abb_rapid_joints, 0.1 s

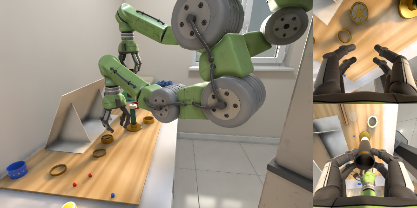R joints -32 61 39 15 65 -154 -120, 593 117 1127, 0 0 -100, -80 -59 0, 25, tips 19 -21 146, 18 20 146, -18 22 146, -18 -23 146. L joints 10 -25 87 49 123 144 -158, 468 265 925, 0 0 -100, -2 -100 0, 43, tips 19 30 146, 18 -30 147, -18 -30 147, -18 30 146. Torso joints 715. Base. Camera -160 513 1260, 76 -56 -34, -60 -80 -2
T_ROB_R: MoveAbsJ [-31.6,60.8,39.0,15.2,64.9,-153.5,-120.0], vmax, fine, tool0;
T_ROB_R: g_MoveTo 25.0;
T_ROB_R: Set_thumb [19.0,-20.8,145.5];
T_ROB_R: Set_index [18.4,20.2,145.8];
T_ROB_R: Set_middle [-18.4,22.1,145.9];
T_ROB_R: Set_ring [-18.4,-22.8,145.9];
T_ROB_L: MoveAbsJ [9.9,-25.3,87.1,49.2,122.7,144.4,-158.3], vmax, fine, tool0;
T_ROB_L: g_MoveTo 43.5;
T_ROB_L: Set_thumb [18.7,29.7,146.5];
T_ROB_L: Set_index [18.4,-29.8,146.5];
T_ROB_L: Set_middle [-18.4,-29.7,146.5];
T_ROB_L: Set_ring [-18.4,29.8,146.4];
Set_torso [715.2];
Set_base [0.0,0.0,0.0];

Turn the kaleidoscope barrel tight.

T_ROB_R: MoveAbsJ [-31.2,58.3,39.2,17.1,64.1,-152.6,-120.8], vmax, fine, tool0;
T_ROB_R: g_MoveTo 10.3;
T_ROB_R: Set_thumb [17.5,-0.5,137.3];
T_ROB_R: Set_index [21.4,-9.8,131.8];
T_ROB_R: Set_middle [-15.4,-8.8,130.9];
T_ROB_R: Set_ring [-15.4,9.2,131.9];
T_ROB_L: Set_thumb [18.8,29.5,146.4];
T_ROB_L: Set_ring [-18.4,30.4,146.3];
Set_base [0.0,-0.1,0.0];
